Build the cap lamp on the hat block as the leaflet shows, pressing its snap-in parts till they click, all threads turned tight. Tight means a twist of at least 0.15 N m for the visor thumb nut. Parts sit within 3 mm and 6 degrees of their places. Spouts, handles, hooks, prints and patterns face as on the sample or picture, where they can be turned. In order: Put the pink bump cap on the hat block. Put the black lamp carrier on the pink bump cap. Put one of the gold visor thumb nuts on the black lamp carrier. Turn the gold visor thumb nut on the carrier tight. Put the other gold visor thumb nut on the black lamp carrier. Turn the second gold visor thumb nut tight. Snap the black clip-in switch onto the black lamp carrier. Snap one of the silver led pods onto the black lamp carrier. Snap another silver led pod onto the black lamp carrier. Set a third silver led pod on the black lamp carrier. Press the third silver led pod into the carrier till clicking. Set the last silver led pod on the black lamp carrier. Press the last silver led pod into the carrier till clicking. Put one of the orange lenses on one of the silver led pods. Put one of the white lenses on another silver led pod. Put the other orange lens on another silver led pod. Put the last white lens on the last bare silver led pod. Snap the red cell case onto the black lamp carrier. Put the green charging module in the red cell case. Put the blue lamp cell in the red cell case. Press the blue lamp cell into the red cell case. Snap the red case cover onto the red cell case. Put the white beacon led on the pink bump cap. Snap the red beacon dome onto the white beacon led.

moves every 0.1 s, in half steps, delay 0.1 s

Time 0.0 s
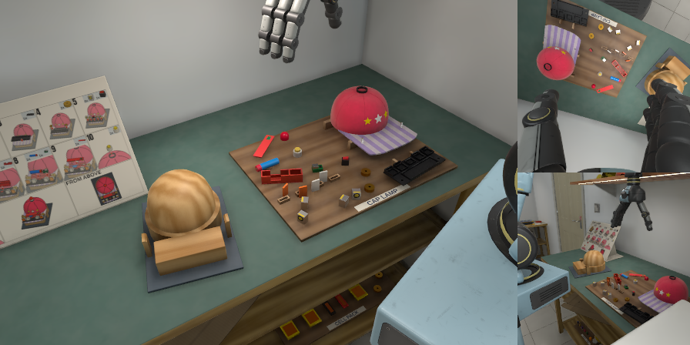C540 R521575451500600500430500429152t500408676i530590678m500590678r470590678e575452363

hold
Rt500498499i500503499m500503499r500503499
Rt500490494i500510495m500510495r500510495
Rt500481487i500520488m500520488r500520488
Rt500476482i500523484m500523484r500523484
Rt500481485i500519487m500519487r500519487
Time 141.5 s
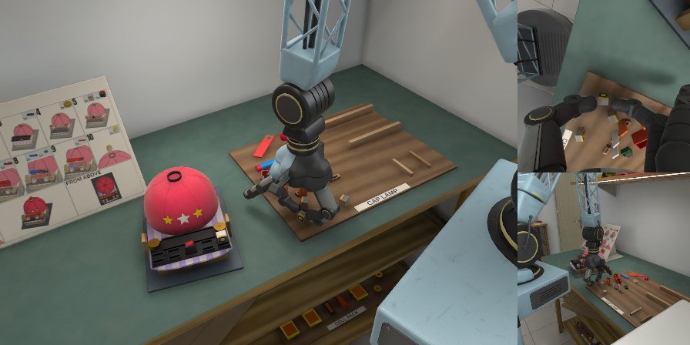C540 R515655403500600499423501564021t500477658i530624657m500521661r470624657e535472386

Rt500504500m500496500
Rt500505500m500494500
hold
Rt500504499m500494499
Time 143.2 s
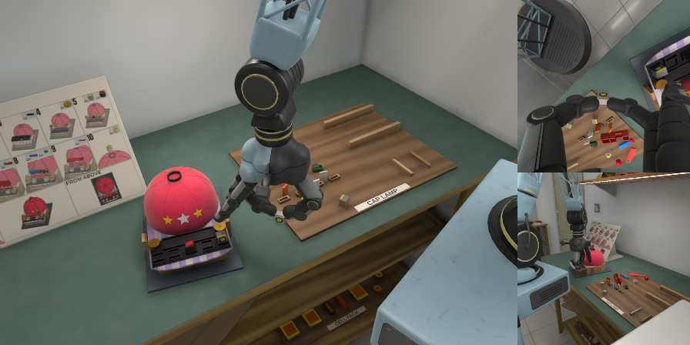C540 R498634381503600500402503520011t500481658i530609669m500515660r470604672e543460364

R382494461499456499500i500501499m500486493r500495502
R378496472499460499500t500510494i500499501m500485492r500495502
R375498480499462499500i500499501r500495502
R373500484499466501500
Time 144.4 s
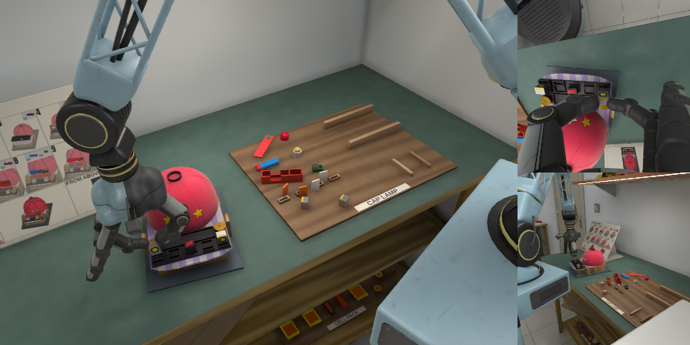C540 R445639372505600501404505473011t500481658i530607671m500515661r470595676e514478368

hold
hold
R501504501498498504500
R501510501
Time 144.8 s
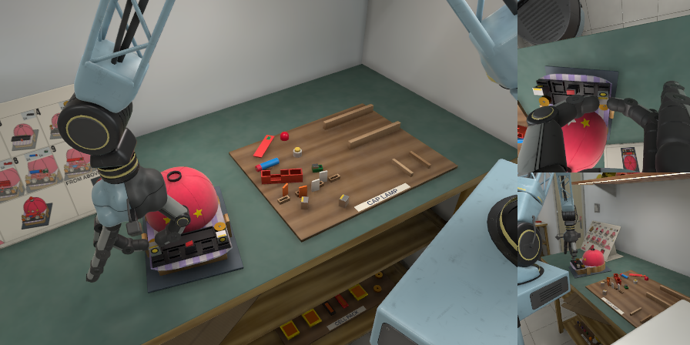C540 R445639372504600500404504472011t500481658i530607671m500515661r470595676e514478368

R501514501498500504500
R500514500498502504500
R501512499
R500508500
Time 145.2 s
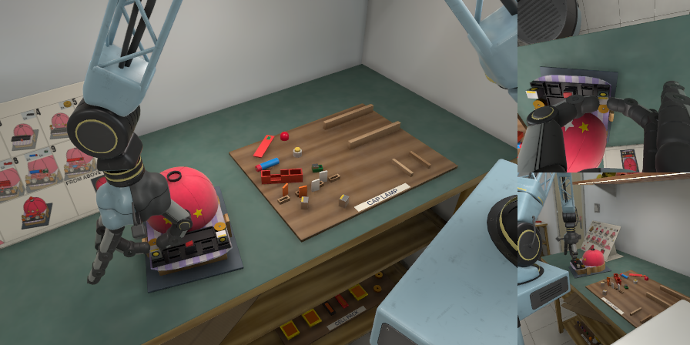C540 R445642372501600499404501473011t500481658i530607671m500515661r470595676e514479369

R500506500
R500504500
hold
hold
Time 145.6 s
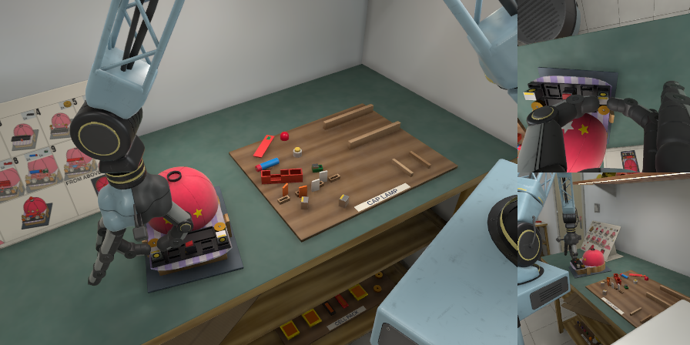C540 R445643372501600499404501473011t500481658i530607671m500515661r470595676e513480369

hold
hold
R500506500t500515491m500478487r500502500
R500512500t500518489m500473483r500501500
R500518500t500518488m500473482
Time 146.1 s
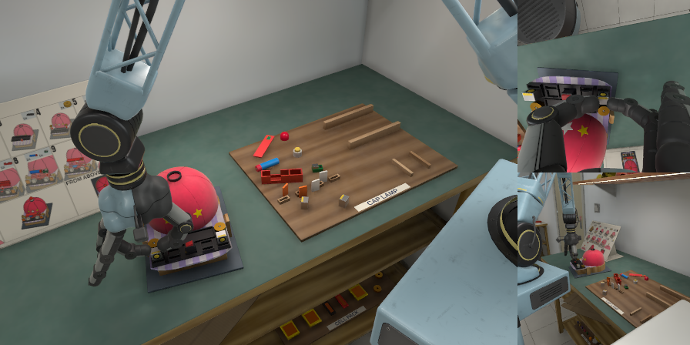C540 R445643372501600499404501473011t500481658i530607671m500515660r470596676e513480369

R500526500i500501499r500499500
R500530500t500518489m500472481r500499500
R500532500
R500534500
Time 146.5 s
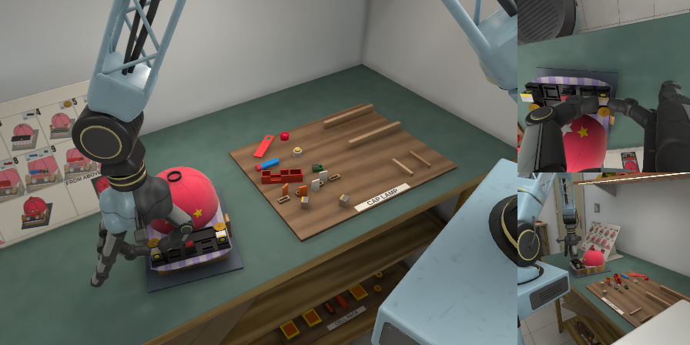C540 R445644372501600499404501473012t500480657i530604673m500515659r470595676e512480369

R500534500
R500534500
R500532500t500518492i500504497m500472485
R500522500
R500514500
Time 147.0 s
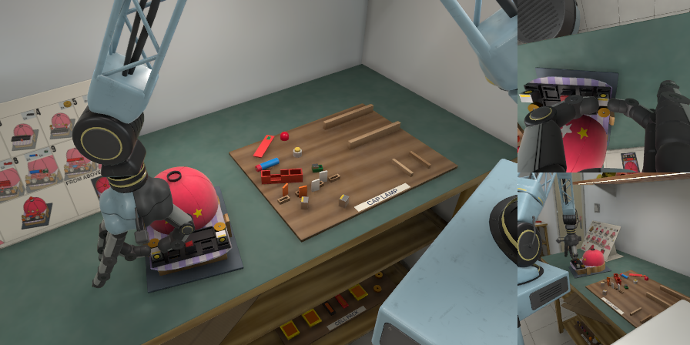C540 R445644372501600499404501473012t500480656i530602674m500516658r470595676e512481369

R500506500
R501500499
R501500499
hold
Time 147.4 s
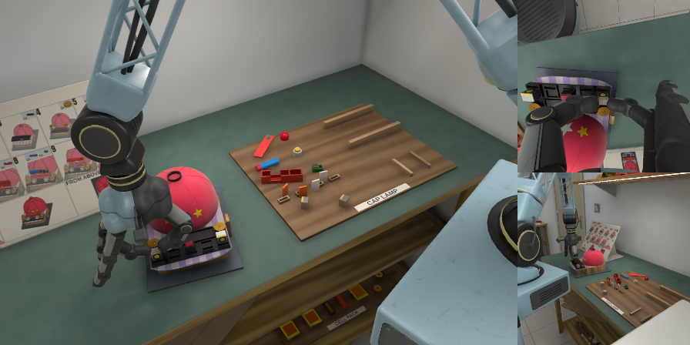C540 R445644372501600499404501473011t500481658i530602674m500515660r470595676e513480369

Rt500519489m500472481
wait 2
R500502500t500510495i500503498m500485492
R500500500t500499500i500501500m500499500
R500496500m500501500
R501490499t500499500
R503476500t500498500m500502500
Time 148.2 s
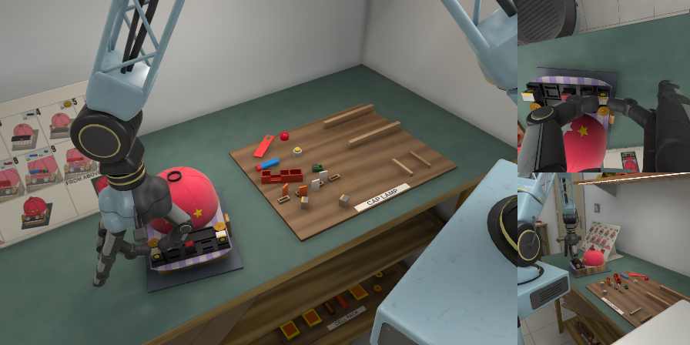C540 R444643372501600499404501473011t500480658i530601674m500515660r470595676e513480369

R508464503t500497500i500506497m500504500r500507497
R530458513500496500500t500497500i500513491m500505500r500518490
R559460525500492500500i500514490r500520488
R593472541500484500500t500499500i500509494r500518488
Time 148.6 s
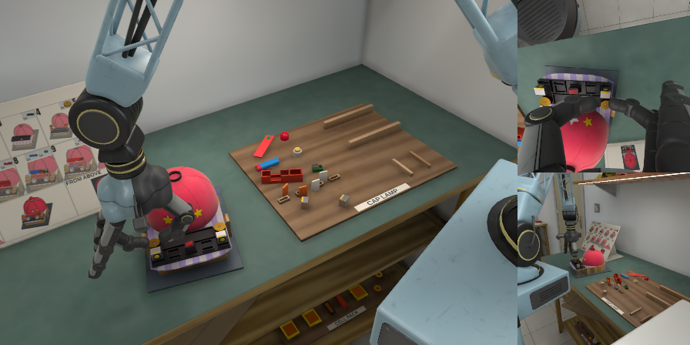C540 R448636374501600499404501471018t500477658i530609670m500519660r470607670e521474369

R613488549499476501500i500513489r500512491
R626502554499470501500i500509492r500508493
R629508554500470500500i500508493r500505496
R627510553500470500500
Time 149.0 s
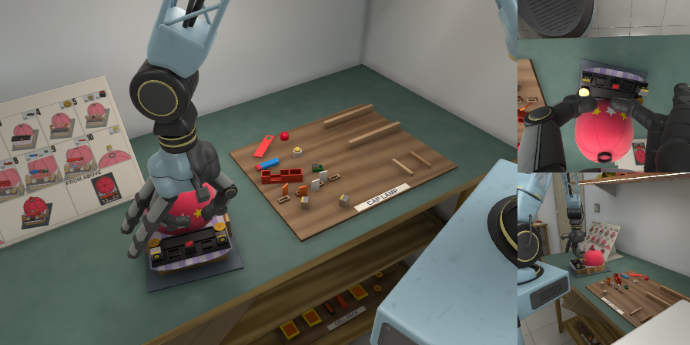C540 R468634382500600499410499457020t500477658i530620661m500521660r470621660e533468373

R624512553500472500500
R622514552497472500500i500501499
R616512549497474500500e554488519
R615512548500474500500e544486504
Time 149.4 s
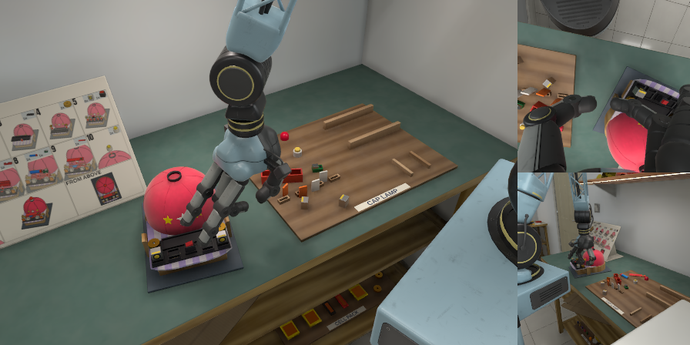C540 R496636395499600498422497438021t500477658i530624657m500521660r470624657e551463381

R615512548500472500500r500500499e537488499
R616512549500472500500e536492508
R615514551500474500500r500501499e533496513
R609518547500476500500e530502522
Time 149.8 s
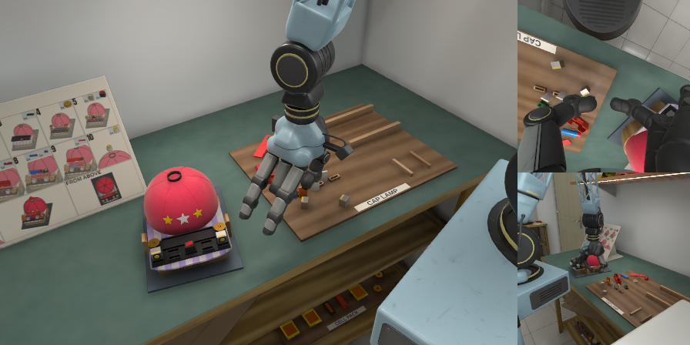C540 R516638403498600497434496425021t500477658i530624657m500521660r470623658e557462382

R598524541499482499500e528508531
R579528534499488499500
R550532520
R525530510
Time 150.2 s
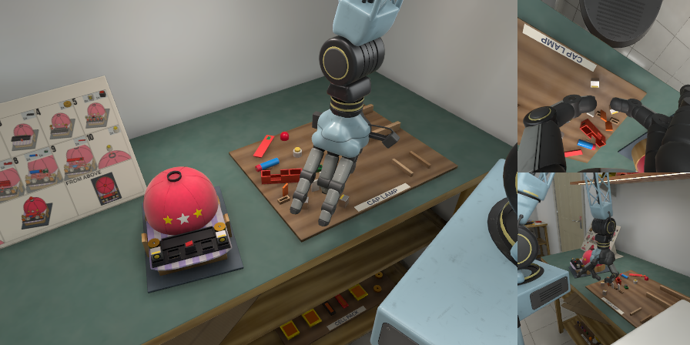C540 R538644413498600495445495417021t500477658i530624657m500521660r470625657e565464391

hold
R501506501
hold
hold
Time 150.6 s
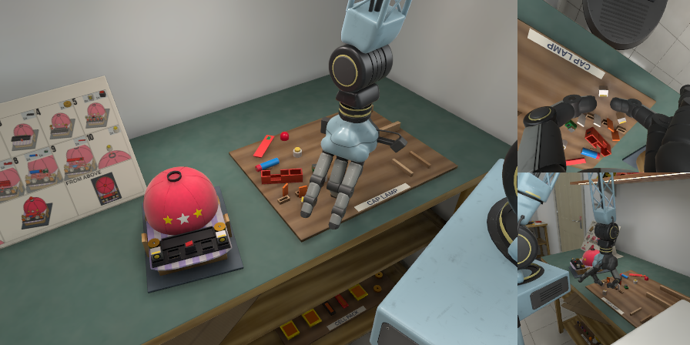C540 R540647413498600496445495417021t500477658i530624657m500521660r470625657e563466393

R497516500
R496530498
R496536498
R497528500501500501500
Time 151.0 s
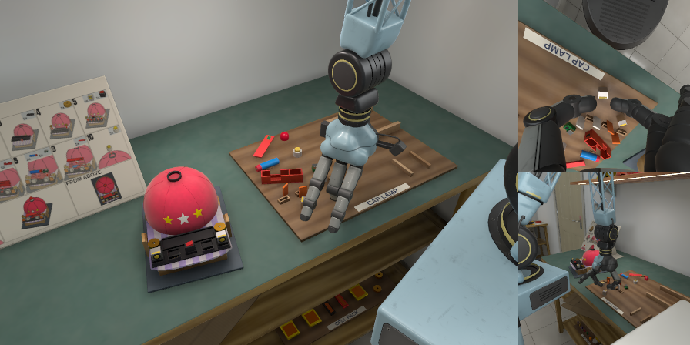C540 R539651413498600496445495417021t500477658i530624657m500521660r470625657e559469398

R500520500
R500514500
R500508500
hold
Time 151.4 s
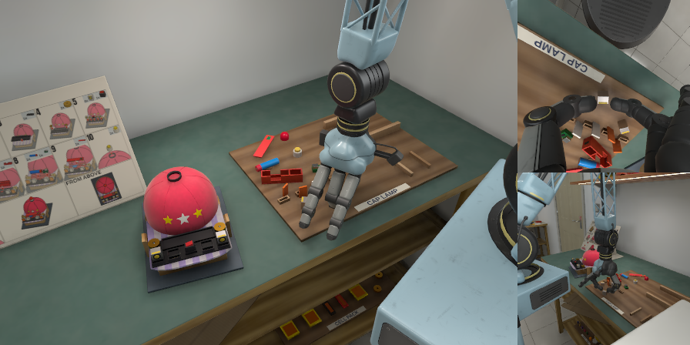C540 R539655413498600496445495417021t500477658i530624657m500521660r470625657e557471400

hold
Rt500502500m500498500
Rt500505500m500495500
R500500500t500505500m500495500
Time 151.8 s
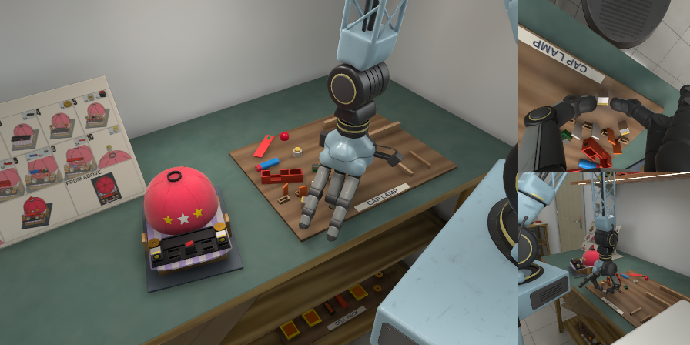C540 R539655413498600496445495417017t500478658i530624657m500519660r470625657e557471400

Rt500504500m500495500
Rt500504500m500494500
Rt500500499i500499501m500496498r500499501
R500498500t500501498i500496504m500495496r500495504
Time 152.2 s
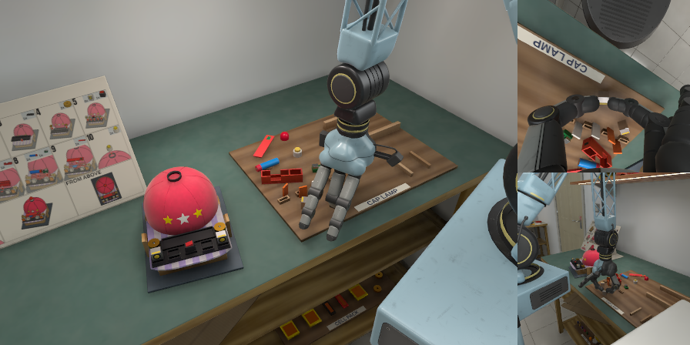C540 R539655413498600496445495417011t500481659i530624657m500515661r470625657e557471400

R500486500i500494505r500493506
R499468499500502500500t500504498i500493505m500494498r500493506
R486454491500514500500t500505498i500495504m500494498r500493505
R470452484500530500500t500506497i500493505m500493497r500493505
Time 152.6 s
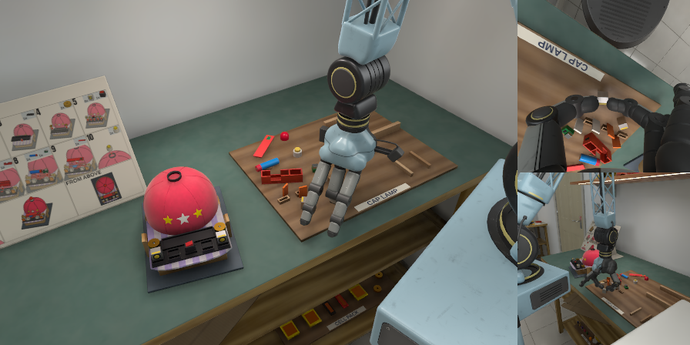C540 R538649413497600496442496419011t500480658i530617663m500515660r470616664e560467395

R454460479500552500500i500493505m500492496r500494504
R452470476500570500500t500506497i500493505m500491496r500494504
R453480477500578500500t500507497i500494504m500490495r500494504
R456484480500576500500t500507496i500494503r500494504
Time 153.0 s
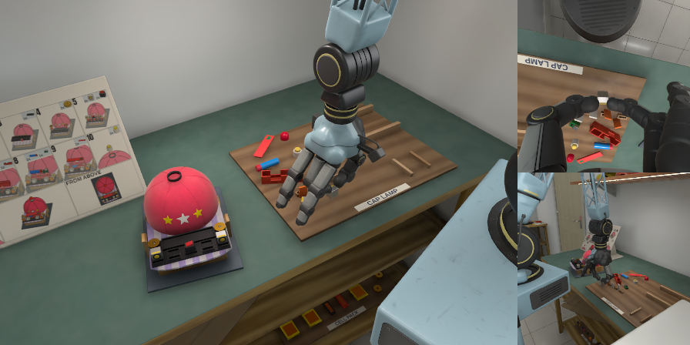C540 R529642408497600498412496452011t500480658i530609669m500515661r470609669e555463383

R459488481497572500500t500508496i500495503m500488494r500495503
R460490479497570500500i500496502r500495503
R460490479500568500500t500509495i500496502m500487493r500495502
R459490481500568500500i500495503m500486492r500495502
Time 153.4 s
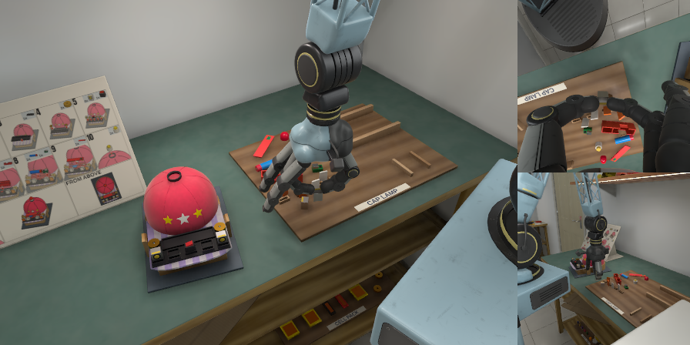C540 R521640404497600499400497501011t500481658i530603672m500515661r470602673e548462374

R459490481500568500500t500510495i500495503r500496502e458500449
R461492484499566499500i500495502m500485491r500496502e456502448
R459494481500568500500
R457494479500570500500t500510494i500497501r500497502
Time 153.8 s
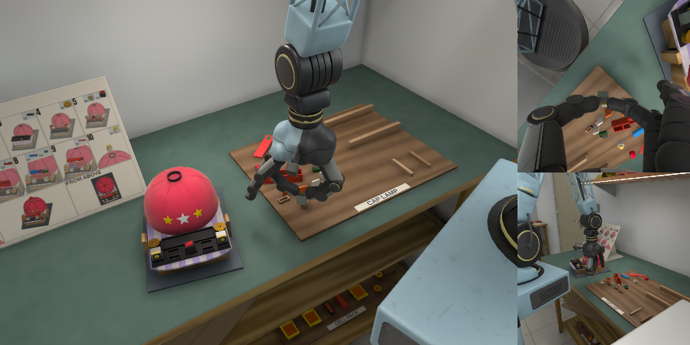C540 R514639401498600500409498541011t500481659i530597675m500515661r470598675e542461366

R460494479499570499500
R459494481499570499500
R457494479500572500500
R457494479500574500500
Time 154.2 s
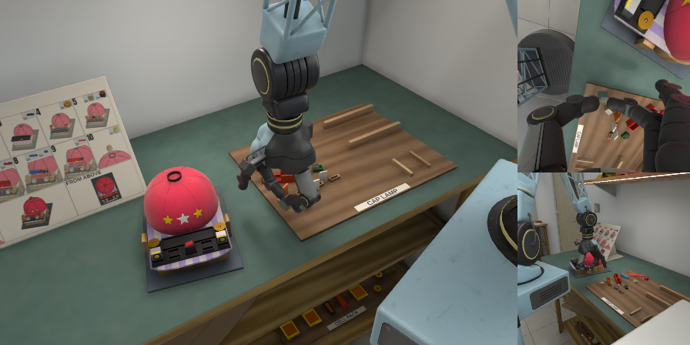C540 R504637396499600502445498584011t500481659i530595676m500515661r470596676e532463353

R457494479500576500500
R453494477500580500500e457516437
R450494477499584501500e456520432
R449492476499586501500e460522431
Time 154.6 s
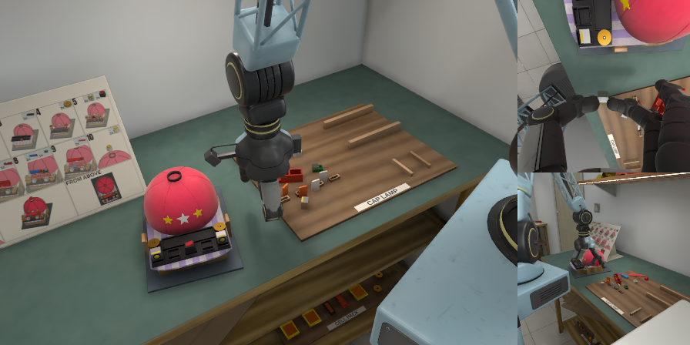C540 R495636392500600502499498600011t500481659i530595676m500515661r470596676e524466340

R450494477497586500500
R449494476500588500500
R449494476500588500500
R448496474499590501500
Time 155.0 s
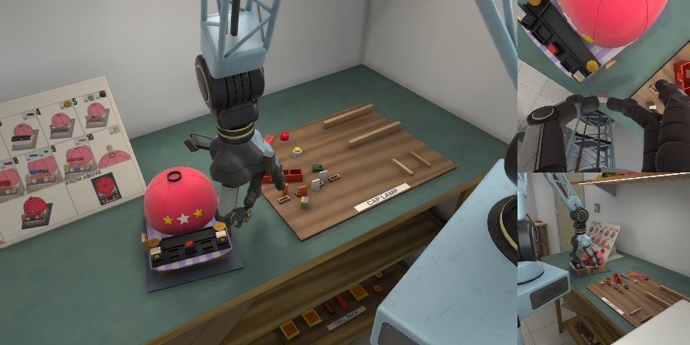C540 R485635387501600501557498582011t500481659i530595676m500515661r470596676e517471326

R446496476499590501500
R445500474499584501500e463542428
R441502472500566500500e464542433
R448510474500546500500
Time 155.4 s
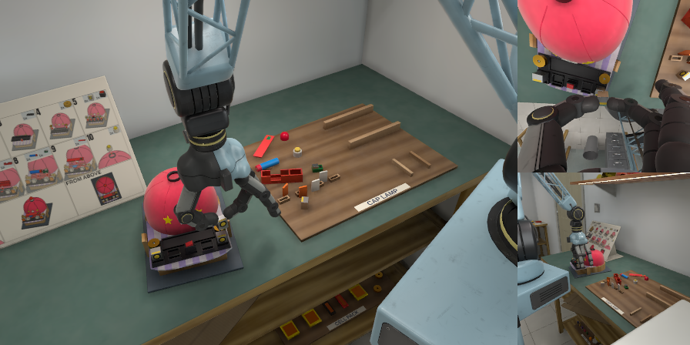C540 R473635381501600500593499538011t500481659i530595676m500515661r470596676e510479312

R464520484501524501500
R481526493
R493516498
hold
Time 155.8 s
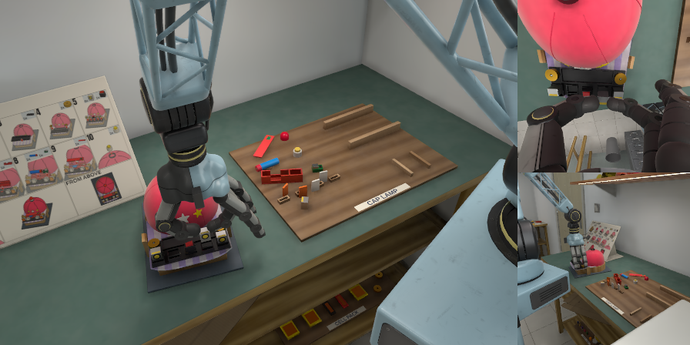C540 R468639379501600501596499527011t500481659i530595676m500515661r470596676e505484309

R501498499499500501500
hold
hold
R501506501
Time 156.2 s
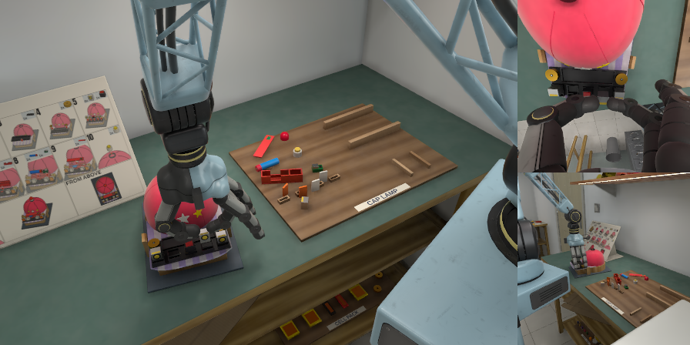C540 R468638379500600500596500527011t500481659i530595676m500515661r470596676e506483309

R501514501
R500518500
R500516500
R501510499
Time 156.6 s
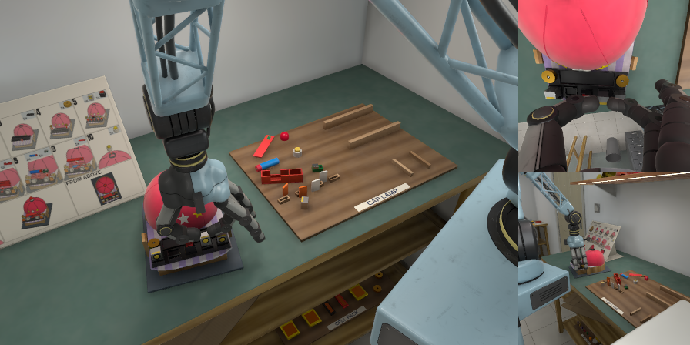C540 R468642379500600500596499528011t500481659i530595676m500515661r470596676e504485310

R501508501
R500504500
hold
hold
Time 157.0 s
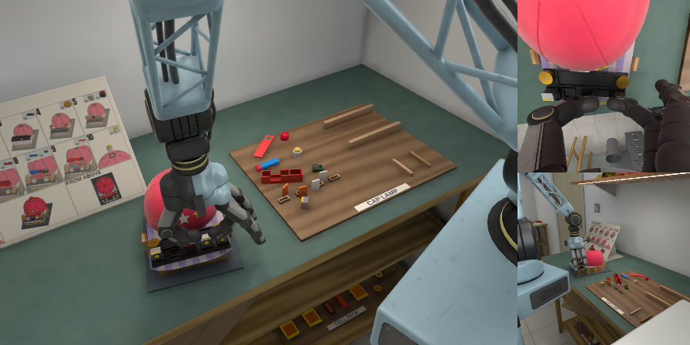C540 R468643379500600500596500527011t500481659i530595676m500515660r470596676e503485311

Rt500509495i500499501m500487494r500499500
R500502500t500504498m500494498
R500500500t500499500i500500499m500499500r500501500
R500496500i500500499m500501500r500501500
R500494500t500499500
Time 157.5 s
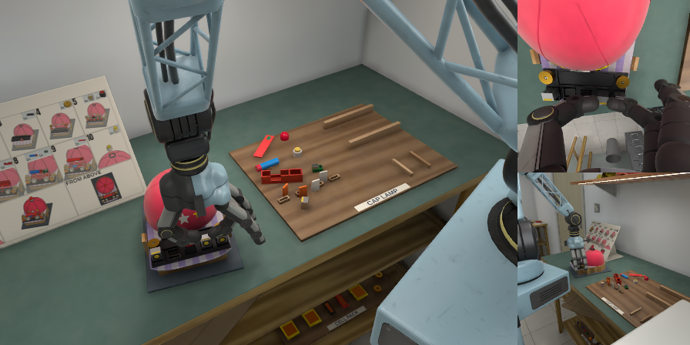C540 R468642379500600500596499528011t500480659i530594676m500515661r470596676e503485311

R504490502t500498500i500503499m500503500r500501499
R514492504500500503500t500496500i500512494m500506500r500515492
R522494507t500493500i500521489m500508500r500517490
R531496510498500504500t500491500i500517490m500510500r500516490
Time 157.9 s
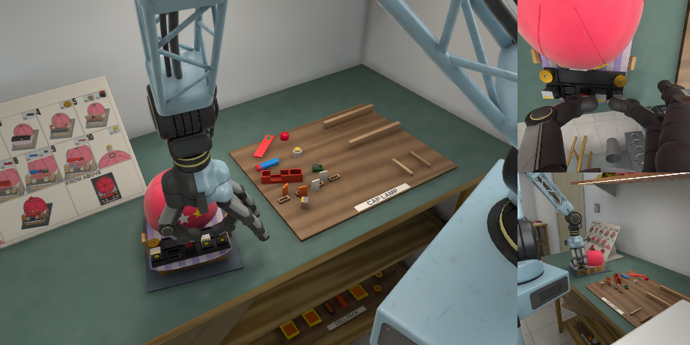C540 R470641379499600500596501528020t500477659i530607670m500520661r470608670e505483312

R533500510t500490500i500516489m500510499r500513490
R526502509t500493500i500510492r500512491
R515502505i500507494r500509493
hold
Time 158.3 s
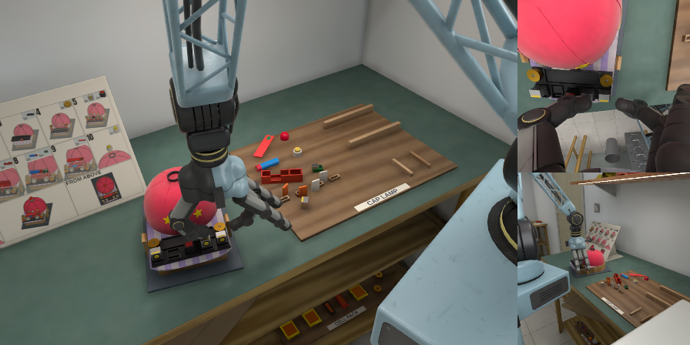C540 R475641381498600499596502528039t500468658i530621660m500530660r470623658e507480316

Ri500504496
hold
hold
Rr500501499
R500504500t500500499
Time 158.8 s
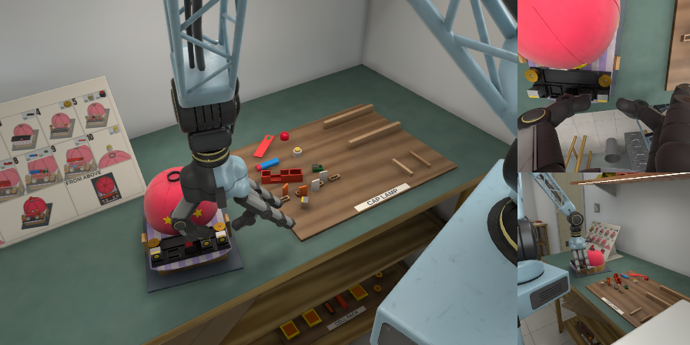C540 R476641381498600500596502528040t500467658i530621660m500530660r470624658e507480316

R500510500
R497518500e486512502
R493524498e481516503
R492528497e480518504
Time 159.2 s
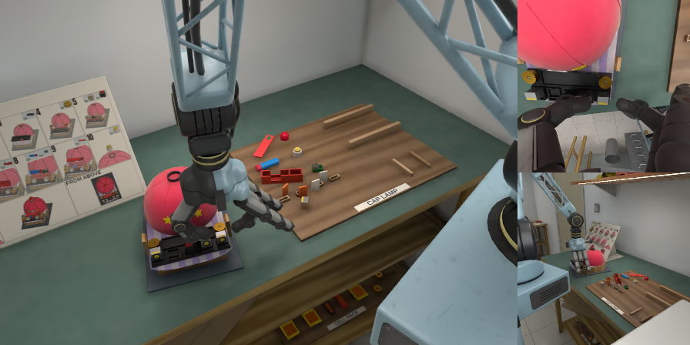C540 R475643381497600500596503528038t500469655i530621660m500530660r470623658e505482316

R492534497500502500500t500498503e477522504
R495534497t500496505e474524501
R499534499t500494508e475526499
R499532499t500492510r500502498
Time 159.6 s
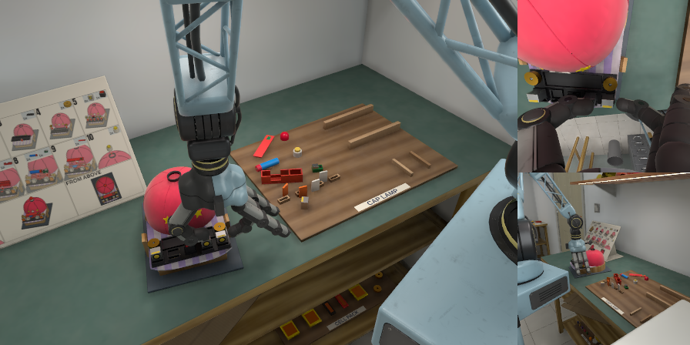C540 R473645380495600499596505527034t500473649i530621660m500530660r470623658e504482318

Rt500491512
R503522500t500489514
R510508502t500487515
R513490502t500486515
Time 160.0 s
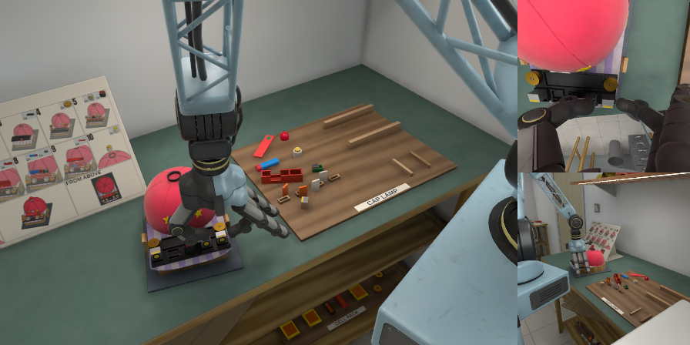C540 R473645381494600499596506527034t500473651i530621660m500530660r470623659e505482319

R513476502t500485514
R506474500
R501484499
Rt500503496
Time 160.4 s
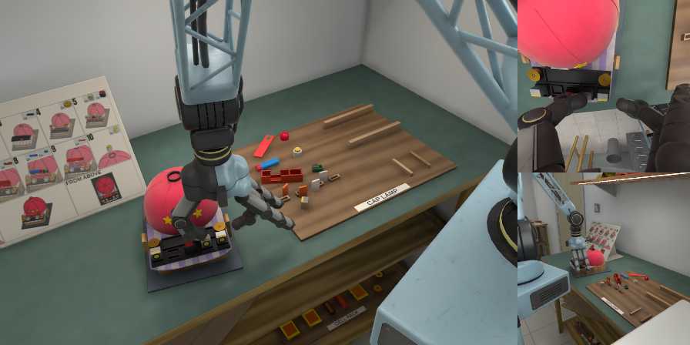C540 R476640381497600499596503527049t500458666i530621660m500530660r470623659e509479316

Rt500508492
Rt500508492
R501496501t500502495i500504496m500499500r500502498
R503486503t500502498m500495500
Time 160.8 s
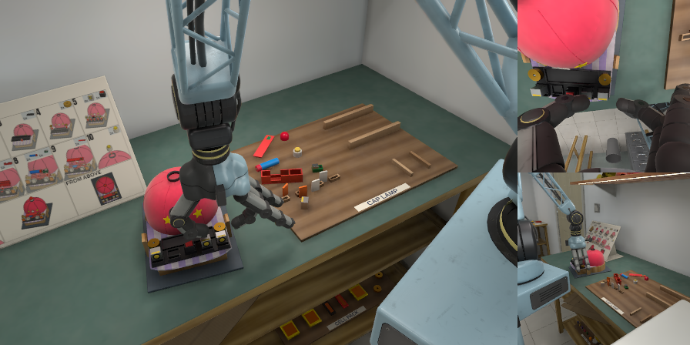C540 R476639381497600500596503527041t500466658i530621660m500530660r470623659e508480315

R509474508t500505499m500492500
R529470520500506500500t500509500i500504496m500490500
R550474536499514499500t500511500m500495500e516484512
R573490555500522497500t500509500m500496500
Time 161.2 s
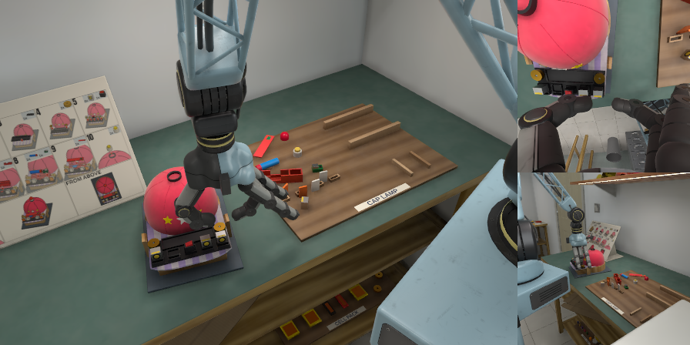C540 R481634385498600500597502522024t500473658i530620661m500521660r470622659e512476316

R588504566500528497500t500499499i500504497m500497499r500502498
R598514574500532497500t500497500i500505496m500499500r500503497
R599520575500534497500t500501500m500499500r500503497e481510565
R599528572500532497500t500505501e473518569
